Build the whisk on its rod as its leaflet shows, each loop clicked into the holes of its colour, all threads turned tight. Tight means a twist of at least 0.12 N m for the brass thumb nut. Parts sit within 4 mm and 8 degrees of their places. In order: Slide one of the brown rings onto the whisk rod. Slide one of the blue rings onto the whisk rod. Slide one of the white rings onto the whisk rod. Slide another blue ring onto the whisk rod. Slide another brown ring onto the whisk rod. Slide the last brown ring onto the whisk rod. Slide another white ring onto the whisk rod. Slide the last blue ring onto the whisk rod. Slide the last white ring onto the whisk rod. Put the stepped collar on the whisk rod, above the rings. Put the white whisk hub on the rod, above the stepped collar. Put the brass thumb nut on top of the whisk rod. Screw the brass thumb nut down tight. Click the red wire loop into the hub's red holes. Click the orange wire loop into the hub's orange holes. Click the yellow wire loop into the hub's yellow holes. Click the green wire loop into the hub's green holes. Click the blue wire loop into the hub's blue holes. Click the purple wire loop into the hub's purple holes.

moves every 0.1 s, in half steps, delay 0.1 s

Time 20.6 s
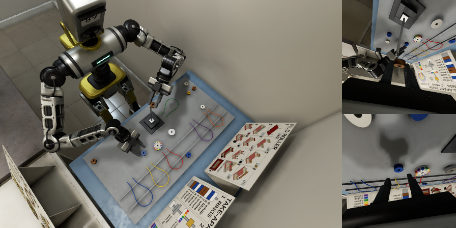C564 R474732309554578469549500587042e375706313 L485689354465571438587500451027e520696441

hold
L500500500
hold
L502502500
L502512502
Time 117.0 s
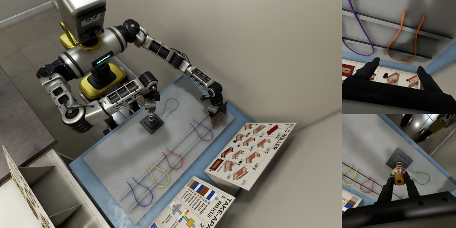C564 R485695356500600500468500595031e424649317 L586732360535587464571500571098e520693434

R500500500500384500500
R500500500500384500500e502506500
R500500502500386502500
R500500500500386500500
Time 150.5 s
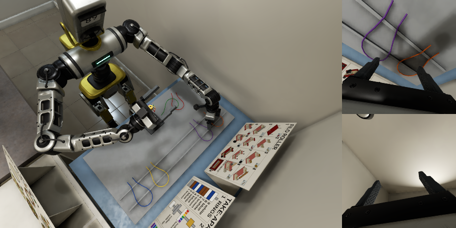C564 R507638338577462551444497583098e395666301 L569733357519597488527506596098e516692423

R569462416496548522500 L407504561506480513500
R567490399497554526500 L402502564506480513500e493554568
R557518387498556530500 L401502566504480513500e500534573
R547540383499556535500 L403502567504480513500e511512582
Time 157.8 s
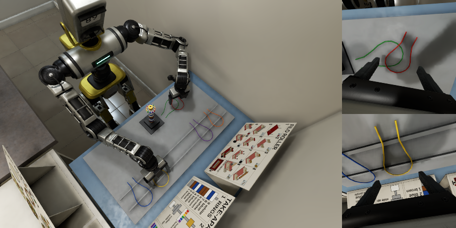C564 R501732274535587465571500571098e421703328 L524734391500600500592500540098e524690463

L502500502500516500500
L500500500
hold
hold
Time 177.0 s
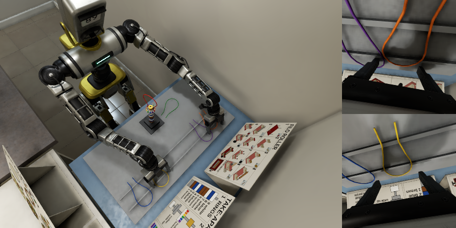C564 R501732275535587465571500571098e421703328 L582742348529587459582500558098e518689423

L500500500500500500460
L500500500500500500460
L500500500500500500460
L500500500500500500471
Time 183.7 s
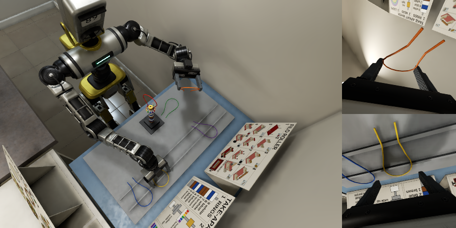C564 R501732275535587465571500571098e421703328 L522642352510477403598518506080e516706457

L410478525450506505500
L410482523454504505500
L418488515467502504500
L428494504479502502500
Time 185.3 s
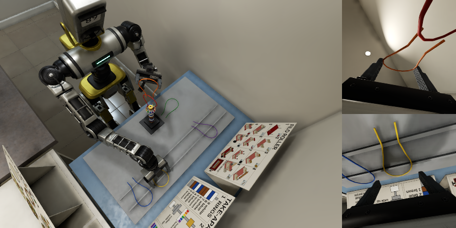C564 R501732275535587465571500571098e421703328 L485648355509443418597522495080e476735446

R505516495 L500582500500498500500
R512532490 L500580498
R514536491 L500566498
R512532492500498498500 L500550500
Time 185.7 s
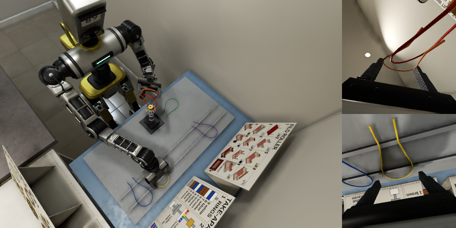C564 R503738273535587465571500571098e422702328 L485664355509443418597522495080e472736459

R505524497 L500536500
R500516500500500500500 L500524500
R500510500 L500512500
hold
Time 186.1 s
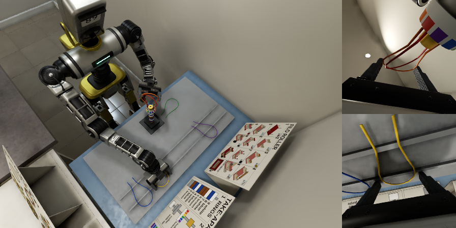C564 R504742273536587465570500571098e423702329 L485670355509443418597522495080e471735463

hold
R500498500500500500460
R500498500500500500460
R500500500500500500460
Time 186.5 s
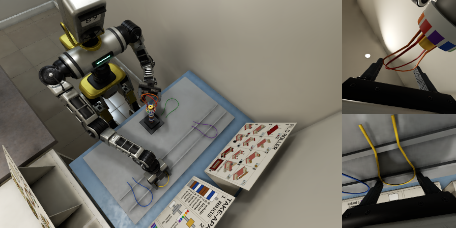C564 R504742273536587465570500571080e423702329 L485670355509443418597522495080e471735463

R500500500500500500490
R500500500500500500490
R500500500500500500490
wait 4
L500502500
L500504500500498502500
L500508500
L500510500
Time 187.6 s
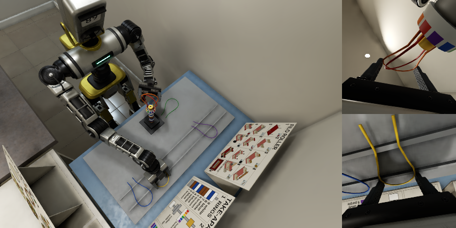C564 R504742273536587465570500571079e423702329 L485671355510443419597523496080e470736463

L500512500
L500512500
L500510500
L500510500
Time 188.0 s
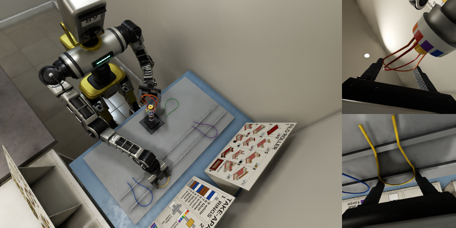C564 R504742273536587465570500571079e423702329 L485673355510443419597523496080e470736464

L500512500
L500516498502500500500
L503520496
R500502500 L503524496
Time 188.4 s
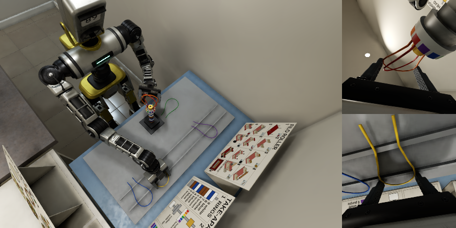C564 R504742273536587465570500571079e423702329 L485674355510442419597523496080e470735465

L503526496
hold
hold
L503532494
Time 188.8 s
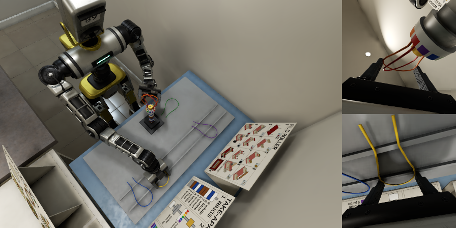C564 R504742273536587465570500571079e423702329 L485674356510441420597522496080e470736465

L501534494
L501536494
L503538493
hold
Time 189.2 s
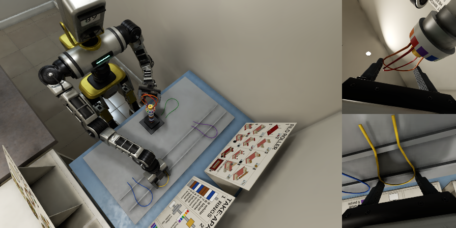C564 R504742273536587465570500571079e423702329 L485674356510439421597522496080e470736465

L503538493
L503534493
L503530493
hold
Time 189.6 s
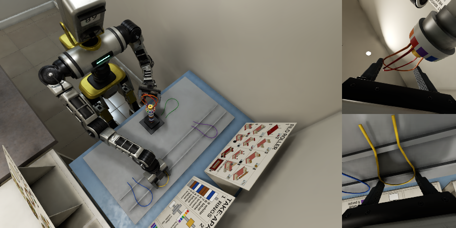C564 R504742273536587465570500571079e423702329 L485674356510440421597522496080e470736465

hold
L501516496
L500504498
L500502500
hold
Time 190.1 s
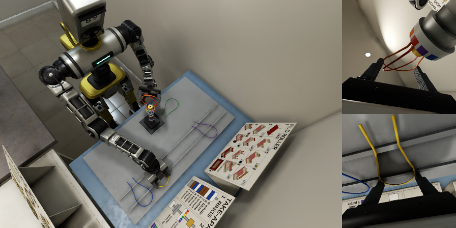C564 R504742273536587465570500571079e423703329 L485674355510442419597523496080e470736465

hold
hold
L500498500
L500494500
hold
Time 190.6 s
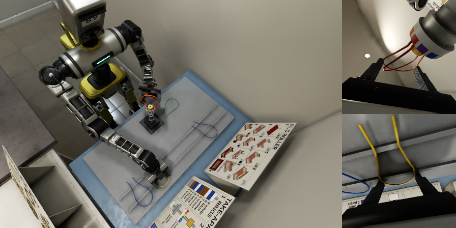C564 R504742273536587465570500571079e423702329 L485674355510443418597523496080e470736465

hold
hold
L498498500
L498502500500500500520
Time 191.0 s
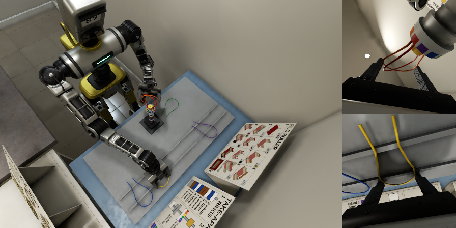C564 R504742273536587465570500571079e423702329 L485673355510443418597523496080e470736465

hold
hold
hold
hold
hold
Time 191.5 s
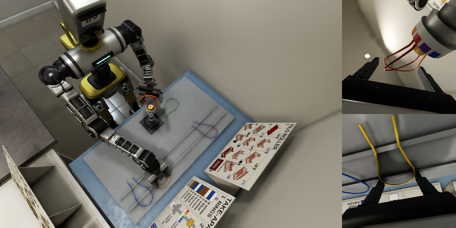C564 R504742273536587465570500571079e423702329 L485674355510443418597523496100e470736465

R497476504 L502512521504502499500
R493448507498500498500 L505526546511502498500
R487420514491500492500 L507536567513504494500
R478404520485502485500 L508542573515504495497
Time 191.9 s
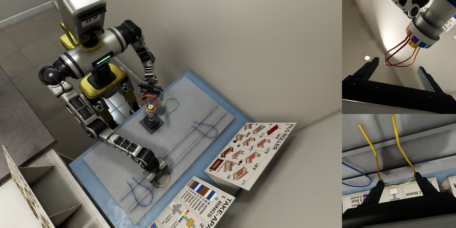C564 R502731275538584463570500571079e420704328 L486679364508449415598521496100e473731479

R473398523476502477500 L522556555513498509500
R468400526469502472500 L537570528510492524500
R466398530466502467500 L554582496507484538500
R465394532464504464500 L566592474503478547500
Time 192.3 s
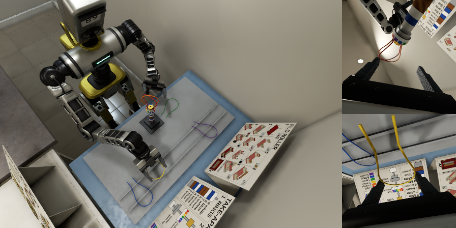C564 R495708281553565445571500570079e410714330 L494694371520458411593536503097e466728489

R464394536464504466500 L566596464506480554500
R465394542464504466500 L562596463513488558500
R464396548464504466500 L553584468522500553500
R465398554463506468500e480514510 L540568473531514549500
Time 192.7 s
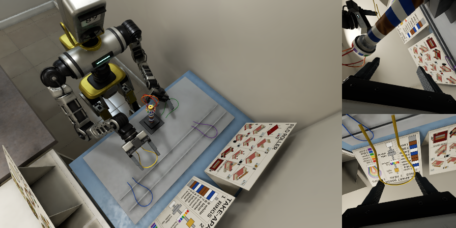C564 R487685290564532430574500568079e403720332 L507714363540480411570569516097e455734477

R468402561465508471500e492510511 L522548480537526540500
R469406567467508473500 L511532486536536534500
R471412576468510475500 L504524491537540530500
R472416580468512477500 L501520494537542528500
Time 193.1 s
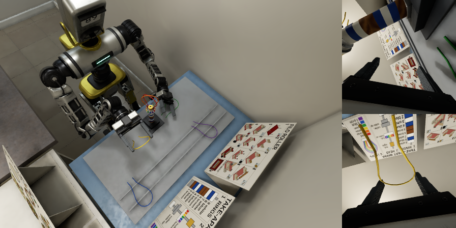C564 R480664305563500422578502563079e404722336 L510722359518515403554581522097e476730479

R473422584470512478500 L499520496537542528500e629440499
R475426589471512480500 L499518496537542528500e604446479
R476428591473514481500 L497518495537540532500
R478430593473514482500e553480522 L495516495535534537500
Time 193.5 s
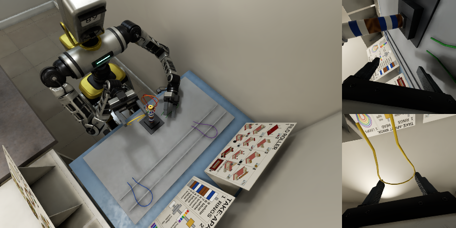C564 R474648325553474419584502554078e413721341 L510726358481542411543585531097e500718475

R480432594473512482500e555474521 L489516492532520545500
R486436593475512483500e556470525 L482518486531504551500
R505452580480510486500e552470528 L479518484525490548500
R526470564487506491500e543474529 L481516482520478543500
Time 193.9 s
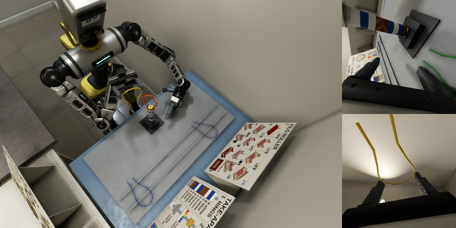C564 R471635344541454421589500546078e425715347 L507730356460549423514587548097e505717465

R543486549493504497500e535478527 L483514482515474536500
R552498539 L482516486514472531500
R550504528498500500500 L480522490518466532503
R541504520 L477526493526460534503
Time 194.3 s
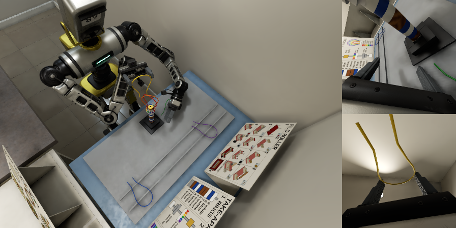C564 R482633354538450422590500544078e431710353 L506731353467550420481580557097e503718465

R524502511 L476530508532458533500
L480528520537458528500
L490524539545460519500
L504520554551462512500
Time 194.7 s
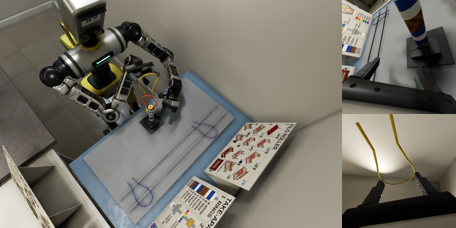C564 R485634355539450423589500545078e432710354 L505734357482567428449556565098e504718465

L518512563554464506500
L524502564553466502500
L524496564553468500500
L522496565555470501500
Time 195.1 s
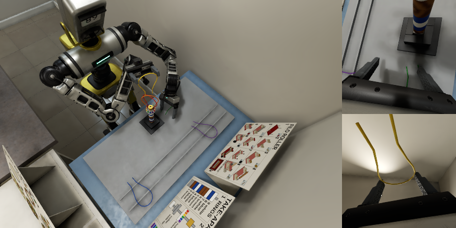C564 R485633355539450423589500545078e432710354 L509735371495590457430527566099e509713461

L522494565553470500500
L520494563551470500500e532462472
L517494550543476500500e534456480
L513494537531482500500e527462487
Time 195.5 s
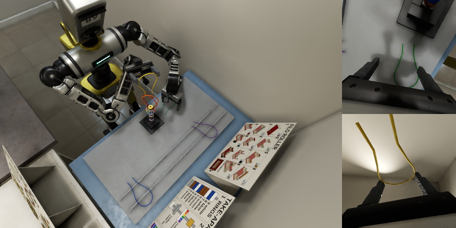C564 R485633355539450423589500545078e432710354 L513734384500600492416504555099e516706455

L508496522516490501500e513478494
hold
L500500500502500500500
hold
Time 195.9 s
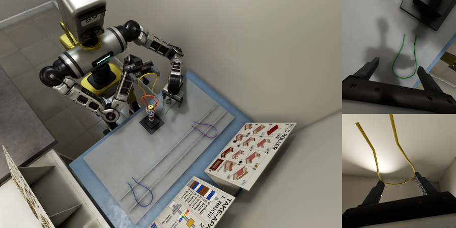C564 R485633355539450423589500545078e432710354 L514734387500600500414500551099e518703455

hold
R502520500500498500500
R504542501500496498500 L500502502
R502562498 L497506518500496500500e504492523
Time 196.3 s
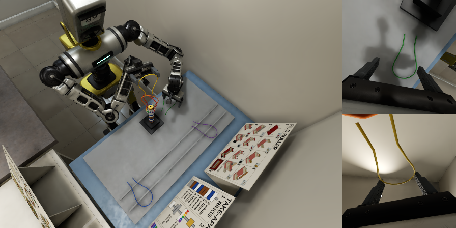C564 R485638355540450423589499546078e430712354 L514734387500600500414500551099e518703455

R500578500 L495512534500490500500e508484544
R500586502 L495522548500486500500e501488557
R500584500500500500500 L492528549500484500500
R500570498e468520488 L496530532
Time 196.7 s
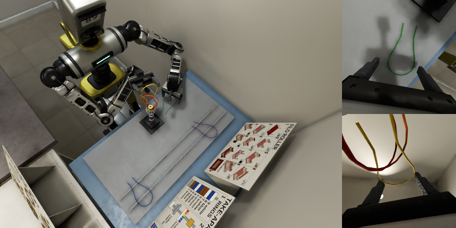C564 R485656355540450423588499547078e421720352 L513738396500600500409500542099e518701466

R500554498 L500530512
R500538498 L500524500500500500500
R502524500 L500518498
R500512500
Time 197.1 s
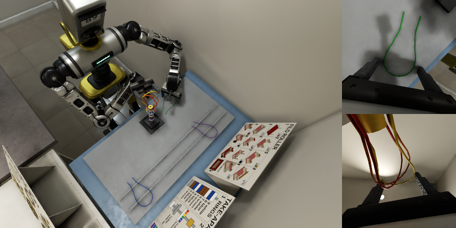C564 R485665355540450423588499547078e417722350 L513744397500600500409500541099e516702468

R500504500
L498504500
L498504500500500500460
L498504500500500500460
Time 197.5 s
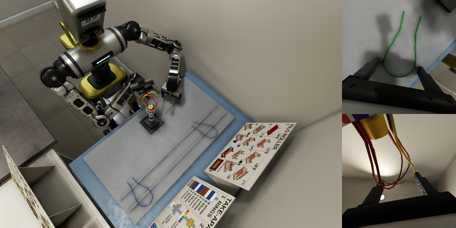C564 R485666355540450423588499547078e417722351 L513744397500600500409500541095e516702468

L500504500500500500460
L500504500500500500490
L500504500500500500490
L500504500500500500490
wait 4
R500504500
R500508500500500502500
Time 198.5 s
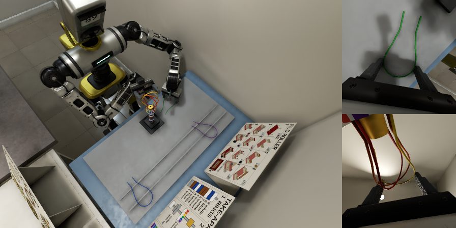C564 R485666355540450423588499547078e416722351 L513744397500600500409500541082e516702468

R502510500
R502510500
R500512500
R500512500
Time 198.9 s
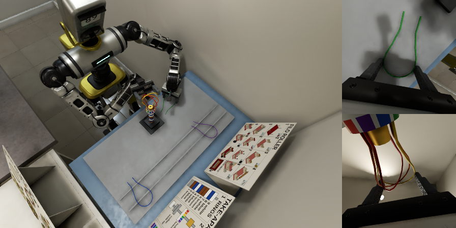C564 R485668355540450423588500547078e415723351 L513744397500600500409500541082e516702468

R502512500
R502512498
R500512498
R500518498
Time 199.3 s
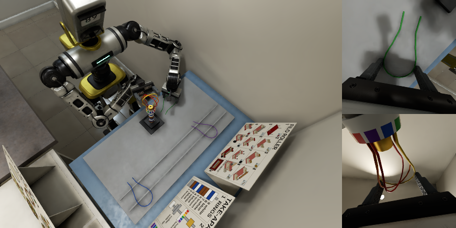C564 R485669355540449424588499547078e415723350 L513744397500600500409500541082e516702468

R502522500
R504526499
R504528499
R502502498502500502500 L502502498
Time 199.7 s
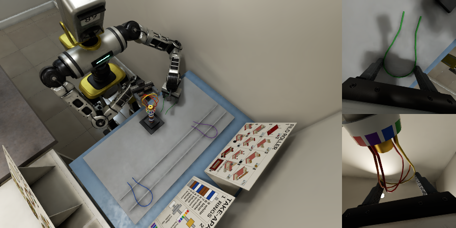C564 R485670356539447425588499547078e414723350 L513744397500600500409500541082e516702468

R503502496504500503500
hold
hold
R502502500
hold
